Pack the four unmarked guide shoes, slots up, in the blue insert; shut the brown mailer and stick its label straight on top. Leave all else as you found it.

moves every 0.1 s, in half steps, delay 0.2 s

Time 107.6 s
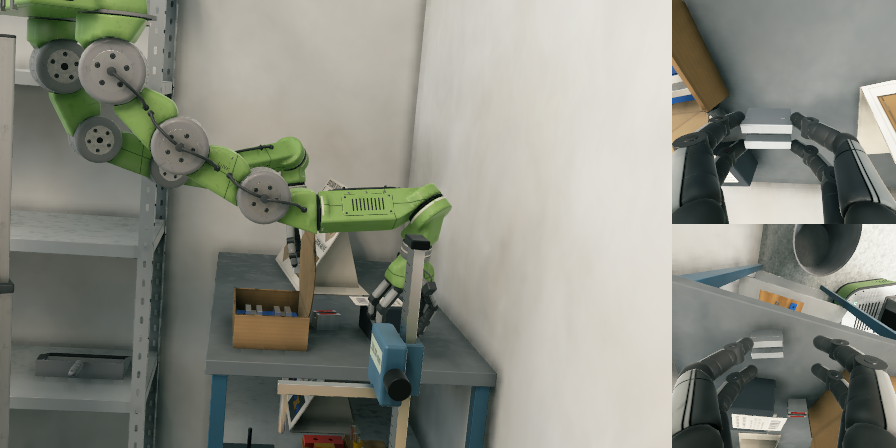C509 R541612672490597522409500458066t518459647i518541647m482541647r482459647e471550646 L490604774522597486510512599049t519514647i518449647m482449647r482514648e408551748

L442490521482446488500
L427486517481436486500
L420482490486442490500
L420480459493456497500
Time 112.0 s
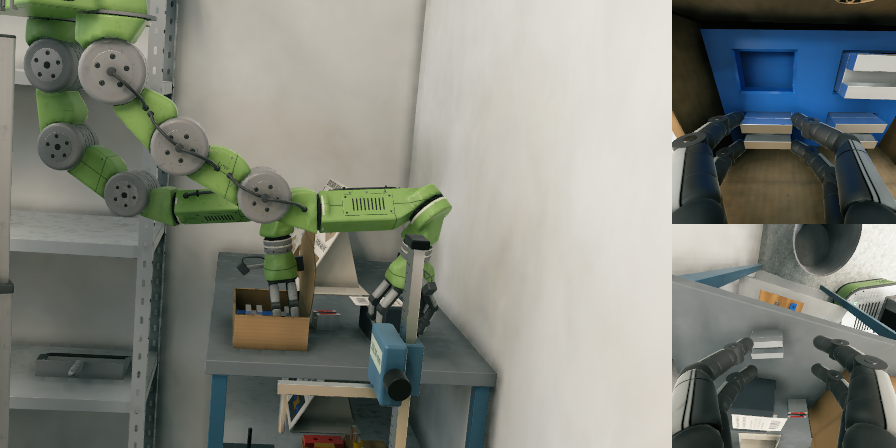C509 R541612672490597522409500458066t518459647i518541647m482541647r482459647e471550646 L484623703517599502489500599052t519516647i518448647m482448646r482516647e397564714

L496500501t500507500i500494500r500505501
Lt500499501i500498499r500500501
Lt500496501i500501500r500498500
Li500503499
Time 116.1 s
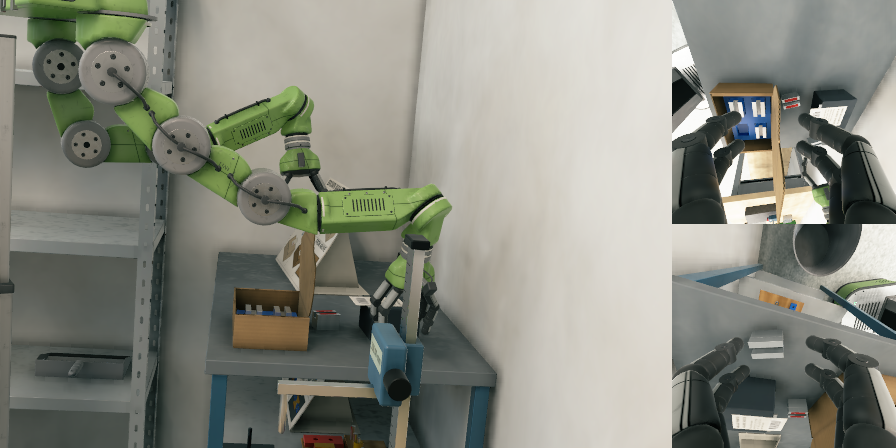C509 R541613672490597522409500458070t518444647i518530647m482530647r482447647e471551646 L489572748518595477598485516062t518523647i518444647m482445646r482523647e408538739

hold
hold
hold
Rm500499500
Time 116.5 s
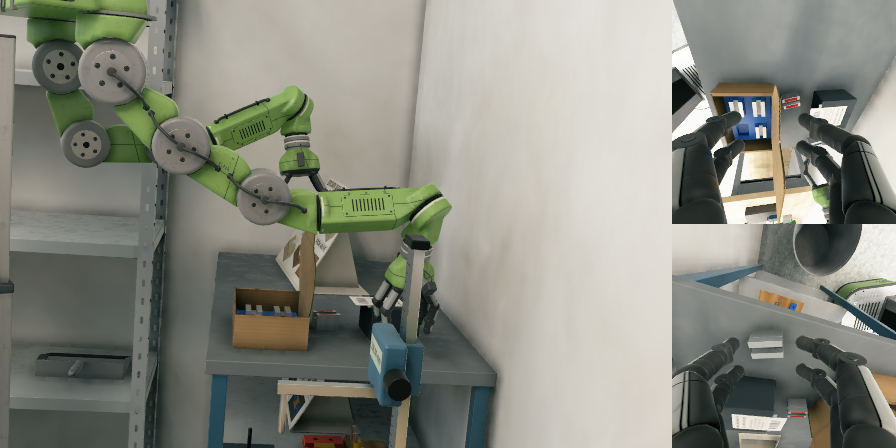C509 R541612672490597522409500458061t518443647i518520647m482520647r482443647e471551646 L489572748518595477598485516062t518523647i518444647m482445646r482523647e408538739

hold
R494496502
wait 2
R496496501
hold
R497498502
R495510515496498498500
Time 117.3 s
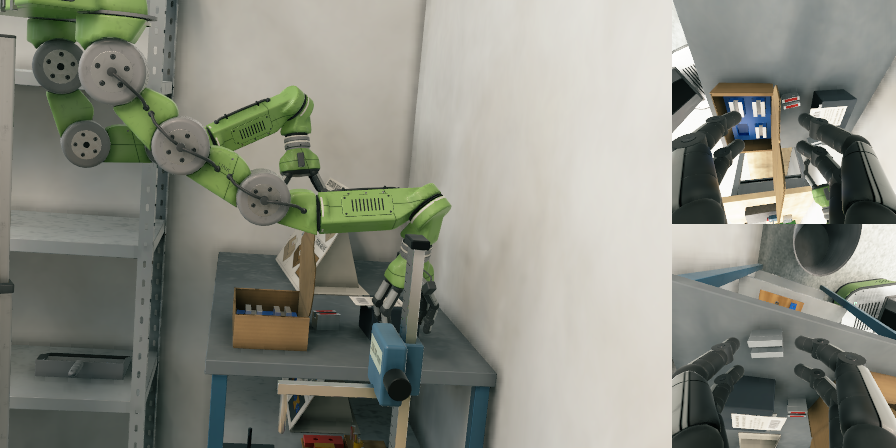C509 R541612672490597522409500458061t518443647i518520647m482520647r482443647e470551646 L489572748518595477598485516062t518523647i518444647m482445646r482523647e408538739

R495524529492498495500
R494540535490498495500
R495548532492498495500
R493546519495498496500
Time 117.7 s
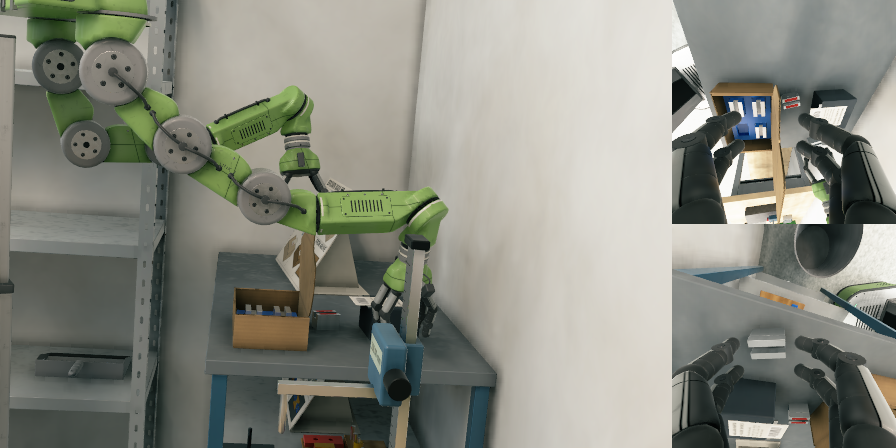C509 R541617677491598518410500457061t518443647i518520647m482520647r482442647e470551649 L489572748518595477598485516062t518523647i518444647m482445646r482523647e408538739

R495534508
R496518501
hold
hold
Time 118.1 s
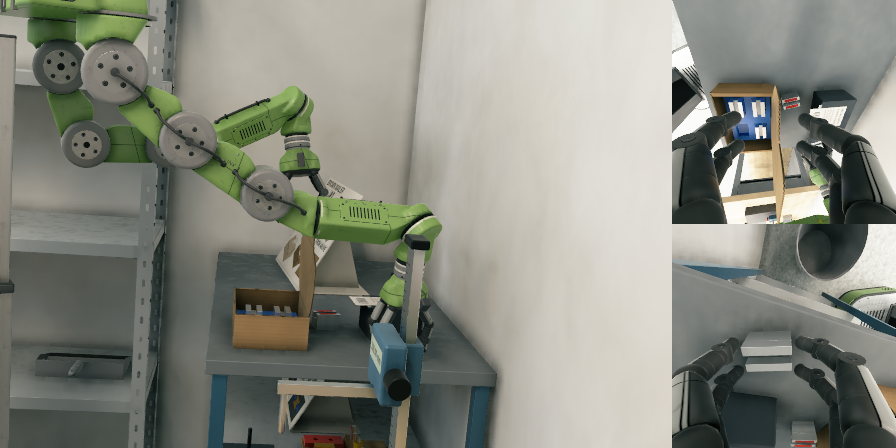C509 R541625679492598516410500456061t518443647i518520647m482520647r482442647e471550651 L489572748518595477598485516062t518523647i518444647m482445646r482523647e408538739

hold
Rt500508500i500493500m500493500r500508500
hold
hold
Rt500504500i500496500m500496500
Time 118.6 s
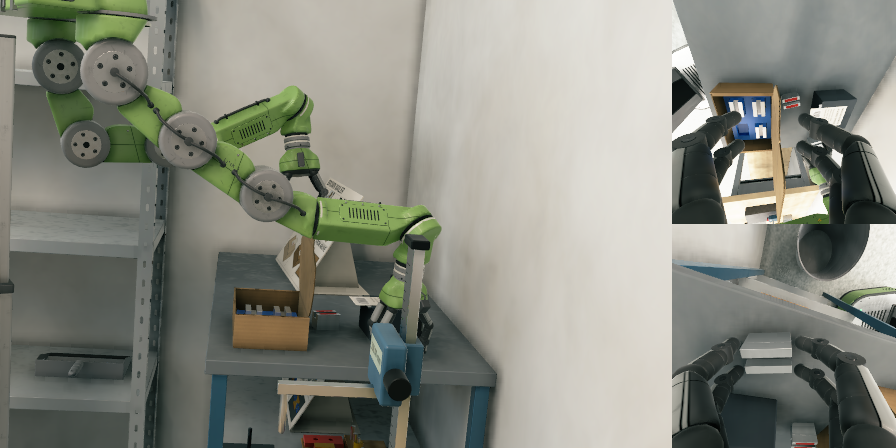C509 R541625679493598516410500456059t518444647i518519647m482519647r482444647e471550651 L489572748518595477598485516062t518523647i518444647m482445646r482523647e408538739

Rt500506499i500494499m500494499r500505499
Rt500508498i500491498m500492498r500507499
Rt500509498i500489497m500491497r500508499
Rt500510499i500488496m500489496r500510500
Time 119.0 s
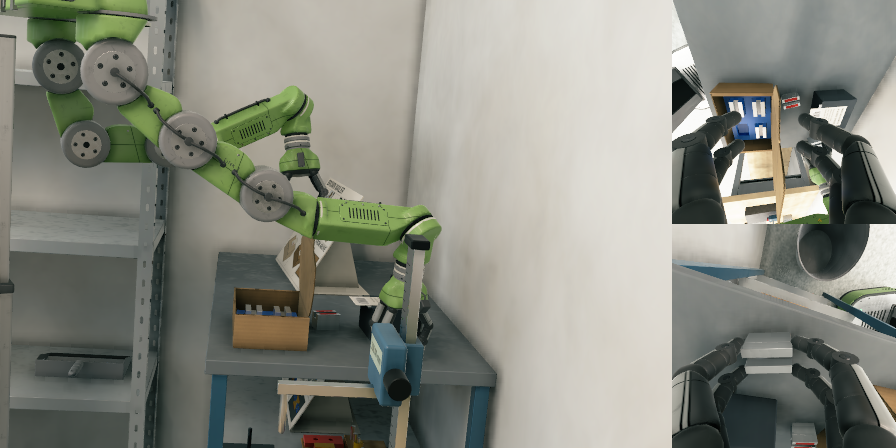C509 R541625679493598516410500456050t518449646i518515648m482515648r482449646e471550651 L489572748518595477598485516062t518523647i518444647m482445646r482523647e408538739

Rt500510501i500486495m500488495r500510501
hold
hold
hold
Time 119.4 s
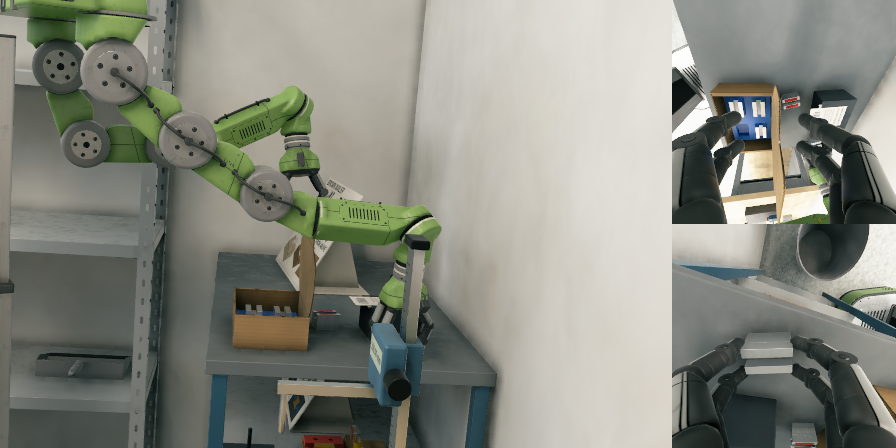C509 R541625679493598516410500456049t519449646i518515648m482514647r482449646e471550651 L489572748518595477598485516062t518523647i518444647m482445646r482523647e408538739

R496474498
R496450498
R494422499502504499500
R488406496503510498500
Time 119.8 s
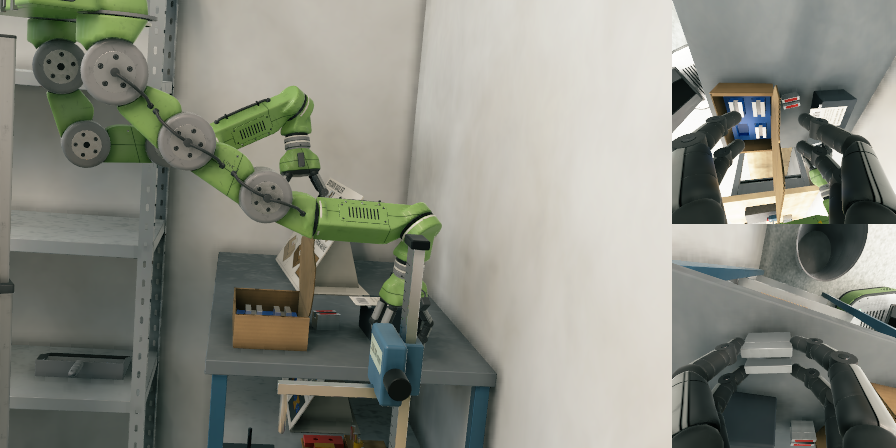C509 R541621679493598516410500456049t519449646i518514648m482514647r482449646e470551651 L489572748518595477598485516062t518523647i518444647m482445646r482523647e408538739

R475400488507522496500
R460404479512536492500
R447412470516552487500
R438420464519562485500
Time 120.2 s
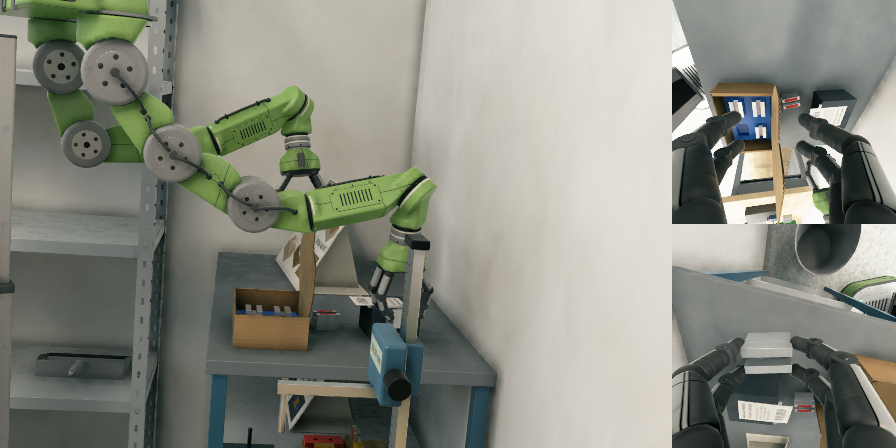C509 R537602677500598521404506471049t519449646i518514648m482514647r482449646e462558648 L489572748518595476598485516062t518523647i518444647m482445646r482523647e408538739

R432426461522568486500
R427428462523570485500
R427430462522572483500
R427434462520572482500
